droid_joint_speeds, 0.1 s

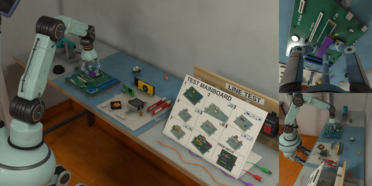R joints -23 17 92 -6 56 26, 475 194 62, 5 1 -100, 100 0 5, 26, tips 0 -23 147, 17 11 146, -17 10 146. Torso joints 110. Base. Camera -658 -1385 1148, 58 61 -54, 72 -69 0

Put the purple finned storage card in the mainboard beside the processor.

[-0.10, 0.18, -0.11, 0.01, 0.05, 0.10, 0.92, 0.000, 0.000, 0.000, 0.000, 0.000, 0.000, 0.000, 0.000, 0.000, 0.000, 0.000, 0.000, 0.00]
